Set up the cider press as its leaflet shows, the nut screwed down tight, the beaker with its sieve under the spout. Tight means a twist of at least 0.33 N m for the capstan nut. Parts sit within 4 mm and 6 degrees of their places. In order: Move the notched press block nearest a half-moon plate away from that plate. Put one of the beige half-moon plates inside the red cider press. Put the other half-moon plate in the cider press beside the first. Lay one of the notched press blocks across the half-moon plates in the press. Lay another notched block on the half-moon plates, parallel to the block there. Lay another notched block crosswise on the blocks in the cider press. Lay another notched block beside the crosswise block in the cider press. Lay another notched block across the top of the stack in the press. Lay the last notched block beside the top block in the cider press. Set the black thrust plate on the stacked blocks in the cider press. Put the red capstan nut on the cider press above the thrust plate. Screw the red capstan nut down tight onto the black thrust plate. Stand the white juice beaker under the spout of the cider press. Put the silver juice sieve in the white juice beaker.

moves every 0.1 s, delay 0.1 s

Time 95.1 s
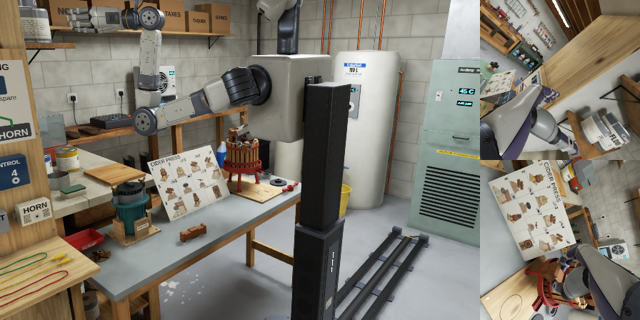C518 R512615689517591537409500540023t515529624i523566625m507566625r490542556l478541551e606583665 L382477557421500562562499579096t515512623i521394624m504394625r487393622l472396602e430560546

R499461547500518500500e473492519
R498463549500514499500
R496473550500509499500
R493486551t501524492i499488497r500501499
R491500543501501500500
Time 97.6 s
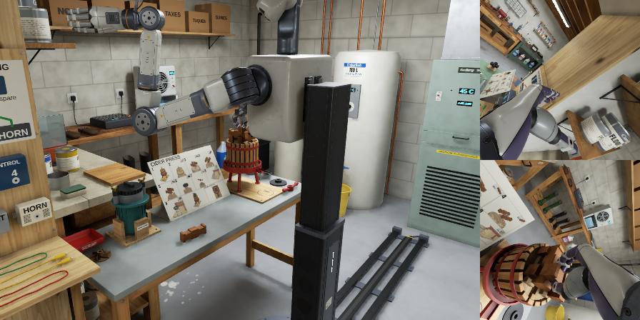C518 R507606725527590534423499564023t515529624i524566626m507566625r490543556l478541551e590581672 L382477557421500562562499579096t515512623i521394624m504394625r487393622l472396602e430560546

Rt500506498i500497499m500497499
Rt500499500i500501500m500501500
Rt500497500i500503500m500503500
Rt500496500i500505500m500505500
Rt500493500i500507500m500507500r500500503l500500503
Rt500495500i500504500m500504500r500499504l500499503
Rt500498500r500498507l501498506
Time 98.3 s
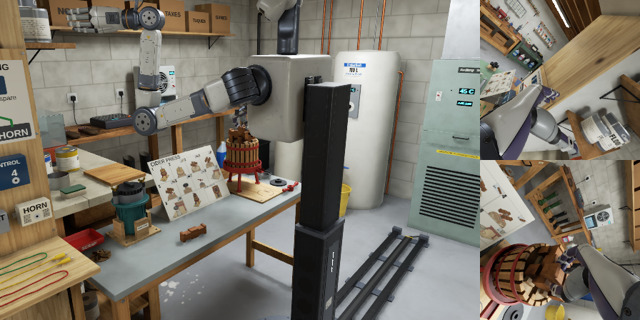C518 R507606725527590534423499564038t514521624i524573625m507574626r490542559l478541553e590581672 L382477557421500562562499579096t515512623i521394624m504394625r487393622l472396602e430560546

R500498499r500499504
R497487496r500501503l500500503
R493475491t501498500i500502500m500501500r500500502l500500502
R488473481498500502500r500500502
R484481469496501503500
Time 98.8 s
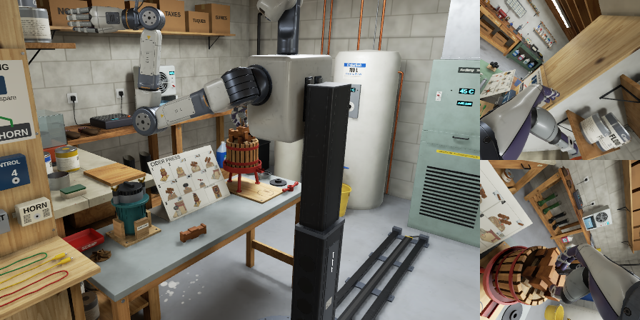C518 R505599723527590534423499564040t515520624i524574625m507574626r490541564l478540558e588580673 L382477557421500562562499579096t515512623i521394624m504394625r487393622l472396602e430560546

R481494456495501504500r500499501l501500501
R478508448494501504500r500499501
R478518445494501505500
R479523445493501506500
R481526447492502506500
